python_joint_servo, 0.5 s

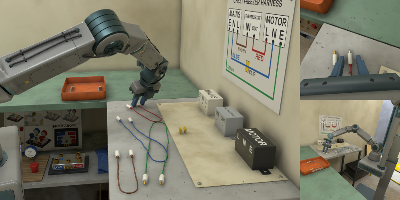R joints 8 64 49 76 -12 47 -76, 625 317 17, -11 54 -83, 98 20 0, 30. Torso joints 498. Camera 205 -810 444, 36 87 -33, 92 -39 0
arm.servo_j([0.145, 1.112, 0.856, 1.330, -0.217, 0.828, -1.333])
arm.gripper.move(0.030)
torso.move(0.498)

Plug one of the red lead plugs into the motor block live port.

arm.servo_j([0.150, 1.103, 0.858, 1.336, -0.214, 0.829, -1.329])
arm.gripper.move(0.000)
